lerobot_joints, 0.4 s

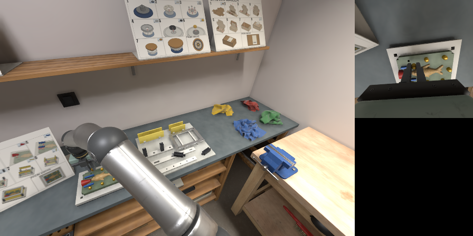R joints -32 54 1 67 -1 59 35, 595 351 942, 0 0 -100, -4 -100 0, 12. Torso joints 578. Base. Camera 12 114 1604, 73 -33 -60, -41 -91 0
{"j1.pos": -31.9, "j2.pos": 54.1, "j3.pos": 0.8, "j4.pos": 67.3, "j5.pos": -0.7, "j6.pos": 58.8, "j7.pos": 35.1, "grip.pos": 11, "t1.pos": 578.4, "forward.pos": 0.0, "left.pos": 0.0, "turn_left.pos": 0.0}

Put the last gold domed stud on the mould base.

{"j1.pos": -32.8, "j2.pos": 56.7, "j3.pos": 1.1, "j4.pos": 63.9, "j5.pos": -1.2, "j6.pos": 59.2, "j7.pos": 34.5, "grip.pos": 0, "t1.pos": 578.4, "forward.pos": 0.0, "left.pos": 0.0, "turn_left.pos": 0.0}
